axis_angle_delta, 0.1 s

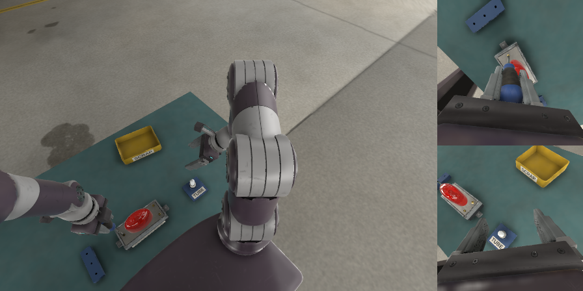R 384 -257 179, 51 52 -68, 72 -69 1, 85. L 356 88 190, 5 1 -100, 74 -67 3, 30. Base. Camera -5 -50 854, 43 -38 -82, -66 -75 0

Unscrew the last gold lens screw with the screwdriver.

right position: 0.0 0.0 0.0
left position: -0.1 0.1 -0.2; rotation: 0.00 0.00 1.00 29.1; gripper: 2.1
base: 0.0 0.0 0.0
